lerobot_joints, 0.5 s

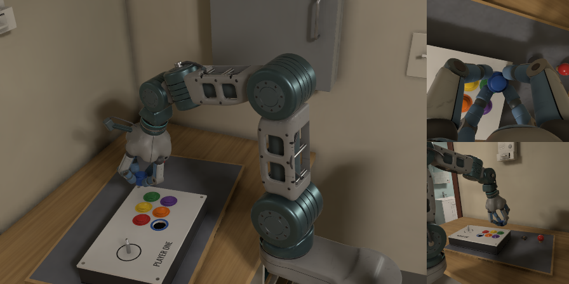R joints 10 5 -3 115 0 47 105, 604 -130 131, 35 -9 -93, -48 -87 -9, 29, tips 0 -24 157, 23 0 157, 0 24 157, -23 0 157. Torso joints 534. Base. Camera 77 755 821, 30 -80 -51, -94 -33 -4
{"j1.pos": 10.1, "j2.pos": 4.6, "j3.pos": -3.2, "j4.pos": 115.4, "j5.pos": 0.3, "j6.pos": 46.8, "j7.pos": 104.7, "grip.pos": 18, "thumb_x.pos": 0.0, "thumb_y.pos": -23.8, "thumb_z.pos": 156.9, "index_x.pos": 23.0, "index_y.pos": 0.0, "index_z.pos": 156.8, "middle_x.pos": 0.0, "middle_y.pos": 24.2, "middle_z.pos": 157.2, "ring_x.pos": -23.2, "ring_y.pos": 0.0, "ring_z.pos": 156.7, "t1.pos": 534.2, "forward.pos": 0.0, "left.pos": 0.0, "turn_left.pos": 0.0}

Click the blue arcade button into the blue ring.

{"j1.pos": 3.9, "j2.pos": 2.6, "j3.pos": -21.8, "j4.pos": 135.5, "j5.pos": 0.4, "j6.pos": 45.9, "j7.pos": 104.4, "grip.pos": 9, "thumb_x.pos": 0.0, "thumb_y.pos": -19.1, "thumb_z.pos": 155.2, "index_x.pos": 15.2, "index_y.pos": 0.0, "index_z.pos": 153.9, "middle_x.pos": 0.0, "middle_y.pos": 15.5, "middle_z.pos": 153.9, "ring_x.pos": -16.5, "ring_y.pos": 0.0, "ring_z.pos": 154.1, "t1.pos": 534.2, "forward.pos": 0.0, "left.pos": 0.0, "turn_left.pos": 0.0}
